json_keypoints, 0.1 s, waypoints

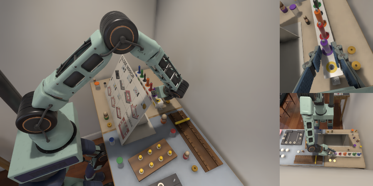R 556 167 87, 2 70 -71, 100 -2 1, 29. Base. Camera 226 -401 714, 26 67 -70, 93 -37 0
{"arm": {"points": [553.1, 83.0, 172.3, 531.2, 167.9, 86.9, 580.0, 167.1, 87.4]}, "base": [0.0, 0.0, 0.000]}

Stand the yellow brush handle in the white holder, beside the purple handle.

{"arm": {"points": [550.3, 59.3, 186.4, 528.9, 144.5, 101.1, 577.2, 138.8, 97.2]}, "base": [0.0, 0.1, 0.000]}
